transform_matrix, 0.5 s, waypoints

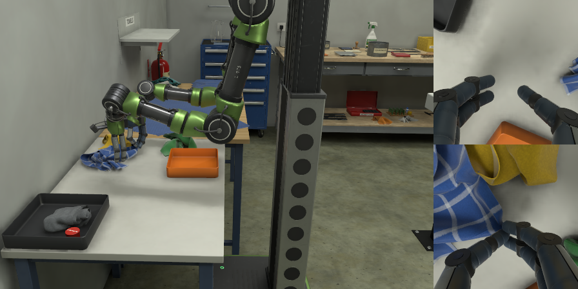R 525 -202 50, 0 0 -100, -62 -78 0, 0, tips 0 -4 144, 12 4 147, -12 3 147. L 530 102 127, -1 1 -100, 42 -91 -1, 30, tips 0 24 145, 12 -22 146, -12 -22 146. Base. Camera 180 1397 686, 0 -93 -37, -100 -1 1
right matrix: 0.781 -0.625 0.003 0.525 -0.625 -0.781 0.002 -0.202 0.001 -0.004 -1.000 0.050; gripper: 0.000; thumb: 0.000 -0.004 0.144; index: 0.012 0.004 0.147; middle: -0.012 0.003 0.147
left matrix: 0.908 0.419 -0.006 0.530 0.419 -0.908 0.006 0.102 -0.003 -0.008 -1.000 0.127; gripper: 0.030; thumb: 0.000 0.024 0.145; index: 0.012 -0.022 0.146; middle: -0.012 -0.022 0.146
base: 0.000 0.000 0.000

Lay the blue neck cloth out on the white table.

right matrix: 0.817 -0.576 -0.007 0.520 -0.576 -0.817 0.003 -0.213 -0.007 0.002 -1.000 0.053; thumb: 0.000 0.014 0.133; index: 0.012 -0.012 0.137; middle: -0.012 -0.014 0.137
left matrix: 0.774 0.633 -0.002 0.548 0.633 -0.774 0.000 -0.065 -0.002 -0.001 -1.000 0.057; thumb: 0.000 0.025 0.145; index: 0.012 -0.023 0.146; middle: -0.012 -0.023 0.146
